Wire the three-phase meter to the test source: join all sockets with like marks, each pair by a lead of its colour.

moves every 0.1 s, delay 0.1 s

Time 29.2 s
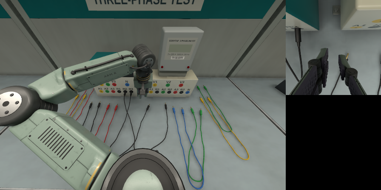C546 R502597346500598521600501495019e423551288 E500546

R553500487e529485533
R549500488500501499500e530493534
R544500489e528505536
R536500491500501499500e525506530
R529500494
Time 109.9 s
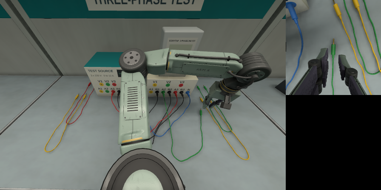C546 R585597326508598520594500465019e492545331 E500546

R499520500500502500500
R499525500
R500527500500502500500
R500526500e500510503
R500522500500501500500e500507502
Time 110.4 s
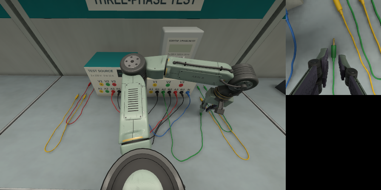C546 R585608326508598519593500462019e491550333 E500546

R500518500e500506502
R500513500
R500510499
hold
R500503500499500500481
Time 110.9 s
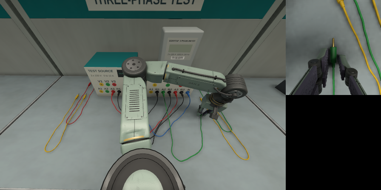C546 R585616326508598520592500461019e492553334 E500546

hold
R500503500500500500500
hold
hold
hold
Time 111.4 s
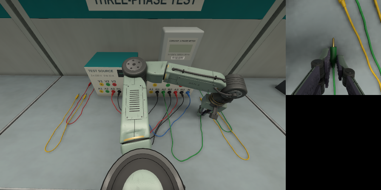C546 R584616326507598519592501461012e492553334 E500546

hold
hold
R501501499
R500496498
R498487497
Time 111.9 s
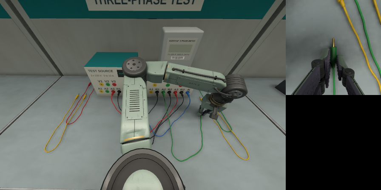C546 R584616326508598519592500461011e491553334 E500546

R495474495
R489466493e489482493
R475468496500499500500
R461473500500498500500
R451482503499496501500
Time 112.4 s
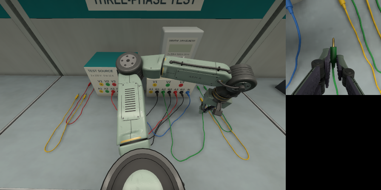C546 R577602324509598520592499462011e481547330 E500546

R446488505499496501500e448500484
R445491506499496501500e445502480
R443491507500496501500
R444492506500495501500
R444492507500495501500
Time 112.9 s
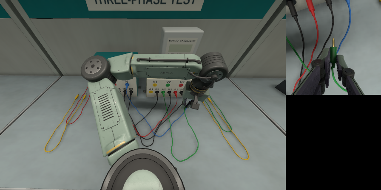C546 R552596326507598520595499468011e459548322 E500546

R444492506499496501500
R444492506499496501500e454513465
R443491507500496501500e455502455
R443491507500496501500e458497449
R445491506500496500500e464504452
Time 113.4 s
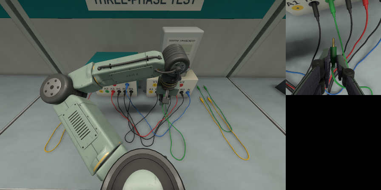C546 R523592330505598520597500475011e433554304 E500546

R445491506499495500500e469503451
R445491507500495501500e473499449
R444491506500496501500e478501451
R444491507500496501500e483495450
R445492507500496501500e487498456
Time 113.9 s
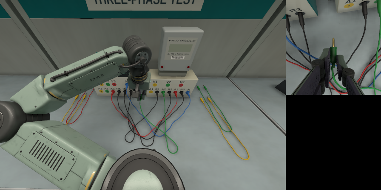C546 R494587333504598520598500482011e417555279 E500546

R446496508500496501500e490503463
R445501509500496500500e493501463
R445509512500495500500e494502467
R447514513500495501500e494510476
R451521515500496501500e494518485
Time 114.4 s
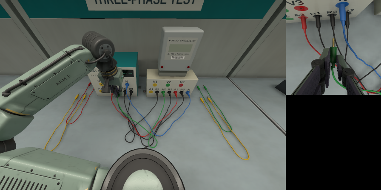C546 R465587338503598520599499490011e412556258 E500546

R453525515500496501500e495519489
R461524515501496501500e496517493
R468523515501497501500e497515497
R479522515e499512505
R488520516e499511508
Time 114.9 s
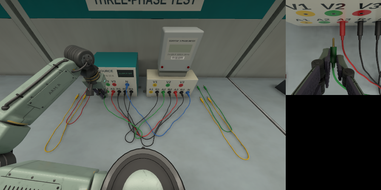C546 R443598345501598521600500496011e409564253 E500546

R496515513e500506509
R500510509500499500500
R501505505
hold
R500500500
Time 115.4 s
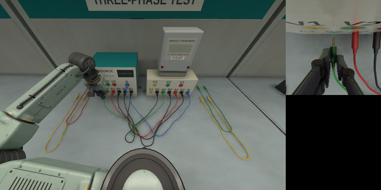C546 R440605351501598520600500497011e409568257 E500546

hold
R500500500
R500500503
R501500505
R501500506
R500500507
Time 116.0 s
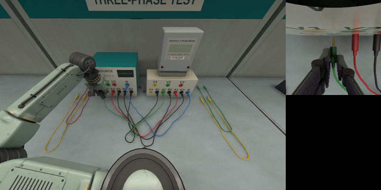C546 R440605352501598520600500497011e409568258 E500546

R500499508
R500500510
R500500511
R501500512
R501500511
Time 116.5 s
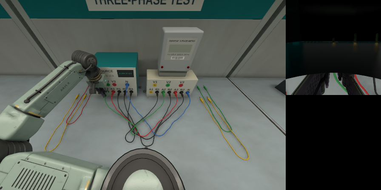C546 R440605356501598520600500497011e410568262 E500546

R500500512
R500501511
hold
R500500503
R500500499
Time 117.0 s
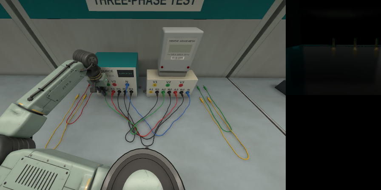C546 R440605358501598520600500497011e410568264 E500546

hold
R501500499
hold
hold
R500500499500501500510
R500500499500501500508
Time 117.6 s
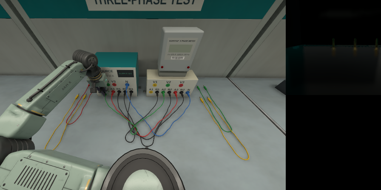C546 R440605358500598520600500498011e410568263 E500546

hold
hold
R500496499
R500490496e500492495
R496485494
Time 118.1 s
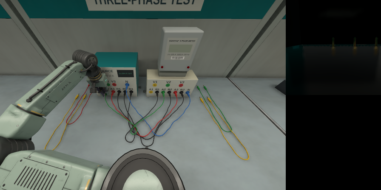C546 R440605357501598520600500497019e410568263 E500546

R490482492500499500500
R479485492
R466492495500498500500
R454497497e499500489
R448500500500497500500e499501491
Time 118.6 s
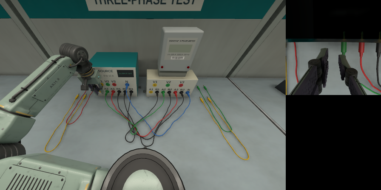C546 R432598354500598521600500498019e410565258 E500546

R448499504500497500500e500500497
R452500508500497500500e500501505
R459500511e501500510
R468500512501498501500e502497511
R477500511e502497510
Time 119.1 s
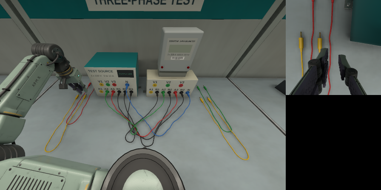C546 R407598357501598520600499503019e410565258 E500546

R485499509e501500510
R491499506e501499506
Re500501502
hold
hold
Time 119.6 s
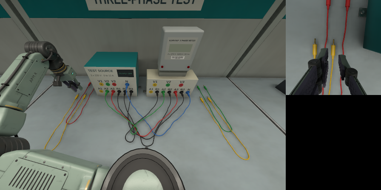C546 R399597360499598521600500504019e410564262 E500546

R500501500
hold
R500501500500500500497
R500505500
R500511499
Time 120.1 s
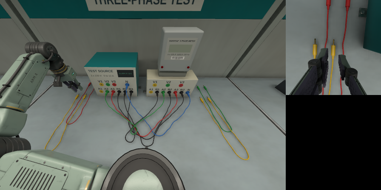C546 R399598360499598521600500504018e410565262 E500546

R500519499500502500500
R500525499500503500500
R501527499499503500500e499512494
R501527499
R500522499500501500500
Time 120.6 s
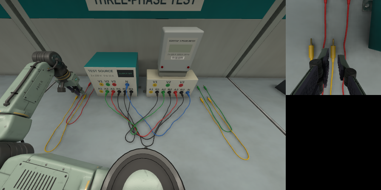C546 R399608360500598520600500500016e409570260 E500546

R500518499
R500513499
R500509500
R500505500
hold
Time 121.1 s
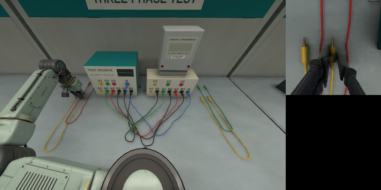C546 R399615360500598521600500500016e409574259 E500546

hold
R500502500500500500484
hold
hold
hold
hold
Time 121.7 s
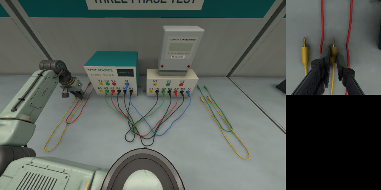C546 R399615360500598521600501500012e409574259 E500546

hold
R501501500
R501495499
R501487497
R502475493e500485496
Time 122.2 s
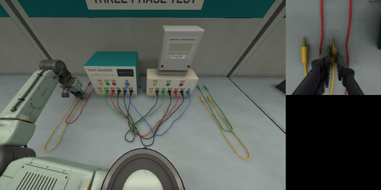C546 R399615359500598521600500500011e409574259 E500546

R507468489e500481493
R520470487499501500500e500485491
R533477485e500490488
R542487484e500492486
R547493484500501499500e500495488
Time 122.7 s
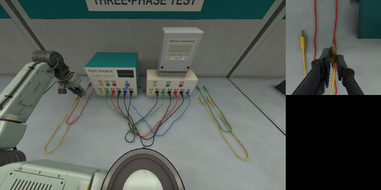C546 R407603354500598521600501499011e409569255 E500546

R545497487
R540500490
R529507498499501499500
R518512506
R509513510
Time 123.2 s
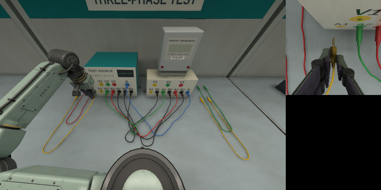C546 R428601348500598521600500498011e409568251 E500546

R503510509
hold
R500502502
hold
R500500500
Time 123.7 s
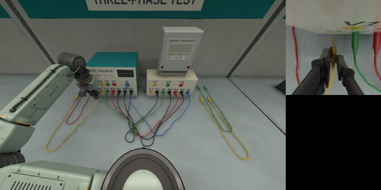C546 R430605351501598520600500497011e409570254 E500546

R500500500
R500500502
R501500505e501495504
R501500507
R500499508
R500499509
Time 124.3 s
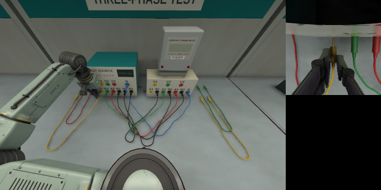C546 R430605353501598520600500497011e409568256 E500546

R500500509
R500500510
R500500511
R500500511
R500500511
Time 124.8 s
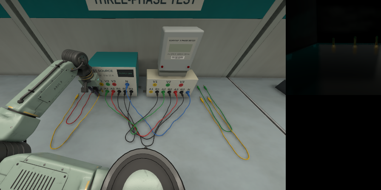C546 R430605358501598519600500497011e410568261 E500546

R500500508
hold
R500500503
R500500499
hold
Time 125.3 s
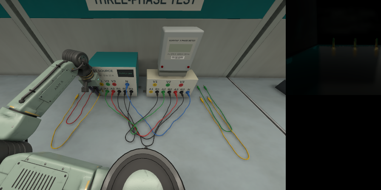C546 R430605358501598520600500497011e410568261 E500546

R501500499
hold
hold
R500500499500500500510
R500500499500500500508
hold
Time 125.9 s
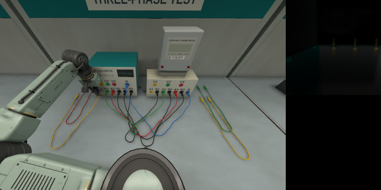C546 R430605358500598520600500498018e410568260 E500546

hold
R500496499
R500490496
R496484493
R489481491e500489490
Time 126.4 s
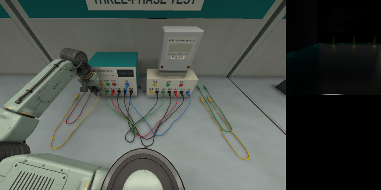C546 R430602357500598520600500498019e410567260 E500546

R476485491e500490490
R462492494500498500500e499498489
R452498499e499503495
R445500504500497500500e500501501
R447500508500497500500e501499508
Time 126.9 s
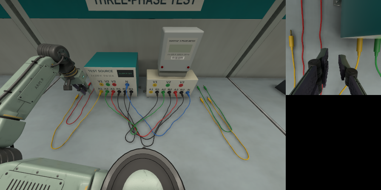C546 R410598354500598520600499500019e409566256 E500546

R449500510500497501500e502498513
R455500510501498501500e502498514
R463499509501498501500e502498514
R472499507e502497512
R483500506500499501500
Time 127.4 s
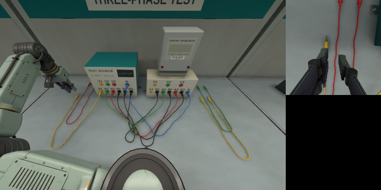C546 R390597359500598521600499504019e410565262 E500546

R490500504
hold
R499500500
hold
hold
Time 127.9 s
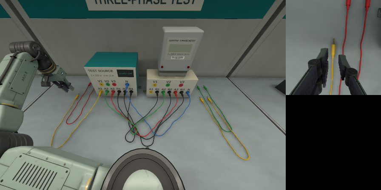C546 R386597360499598521600500504019e411564265 E500546

R500506500
R500512500500501500500
R499520499500502500500
R499525499500503500500
R500527499500503500500
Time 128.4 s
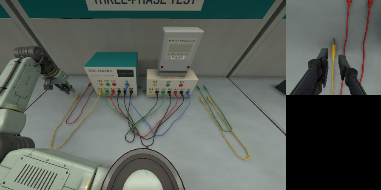C546 R386603360499598521600500503019e410567264 E500546

R500525500500503500500e498511496
R500521500
R500518500
R500515500
R500510500
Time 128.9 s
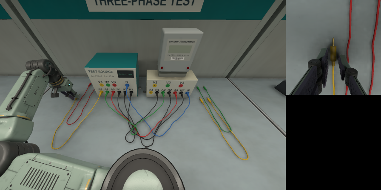C546 R386616360500598521600500499019e409574262 E500546

R500505499
hold
R500502500500500500500
R500502500500500500481
hold
hold
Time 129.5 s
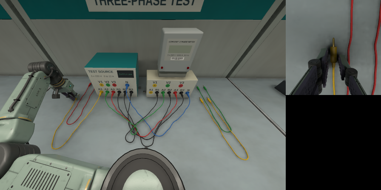C546 R386617360499598521600501499019e409576261 E500546

hold
hold
hold
hold
hold
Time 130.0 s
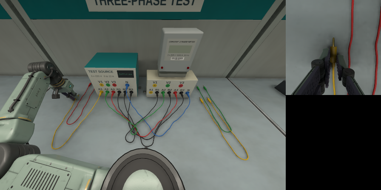C546 R385617360499598521600501499011e409576261 E500546

R501501500
R501495498
R501487496
R503475494
R507467491e500482495
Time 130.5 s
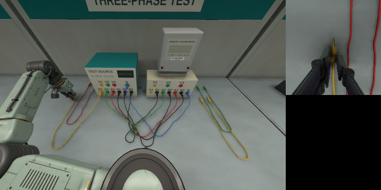C546 R386615359500598521600501499011e409575261 E500546

R519466488e500482489
R533470486e500485484
R544479487e500489483
R550484488
R553488488
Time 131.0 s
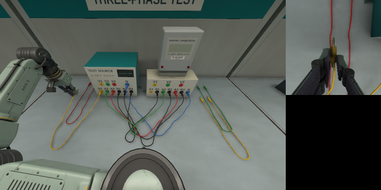C546 R398599353499598521600501500011e409566254 E500546

R552489488e500495490
R553489488e501492494
R553488488499501499500e501491495
R552489488e502490501
R553488488e502489502
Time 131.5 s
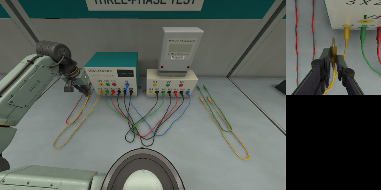C546 R425593346499598521600501499011e409563250 E500546

R553488488e502489504
R553489489e503486507
R554490489e504485511
R555492491500501499500e505485515
R555496494e505486519
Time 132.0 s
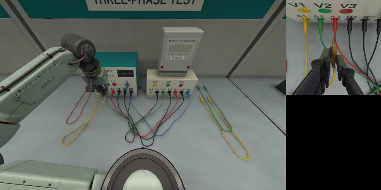C546 R452587340499598521600501499011e411556252 E500546

R554501497e507485525
R555507501e509486531
R554512504e511487536
R553516507e514488539
R551518509e516489540
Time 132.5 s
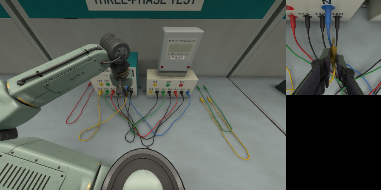C546 R480588339499598521600501498011e416548266 E500546

R550519509e517500547
R548518510e517509550
R542517509
R535516510
R523516512
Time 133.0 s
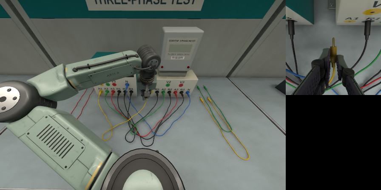C546 R507599343500598520600501498011e427547293 E500546

R514517514
R505514512
R501509508
R500504504
hold
